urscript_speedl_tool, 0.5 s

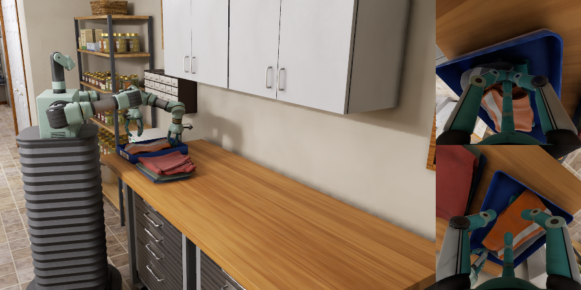R -472 604 2326, 8 99 -11, -54 14 83, 50, tips 0 -33 147, 29 17 146, -29 17 146. L -266 703 2465, -13 97 21, 71 24 -66, 3, tips 0 8 145, 9 -6 146, -8 -7 145. Base. Camera 765, 0 28 96, 100 -1 0

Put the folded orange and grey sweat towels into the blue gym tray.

speedl(in_tool([0.000, 0.000, 0.000, 0.00, 0.00, 0.00]), a=5) # right
rq_move(165) # right
set_thumb([0.000, 0.000, 0.000]) # right
set_index([0.000, 0.000, 0.000]) # right
set_middle([0.000, 0.000, 0.000]) # right
speedl(in_tool([-0.001, 0.003, -0.001, 0.00, 0.00, 0.02]), a=5) # left
rq_move(229) # left
set_thumb([0.000, 0.000, 0.000]) # left
set_index([0.000, 0.000, 0.000]) # left
set_middle([0.000, 0.000, 0.000]) # left
set_base([0.000, 0.000, 0.000])
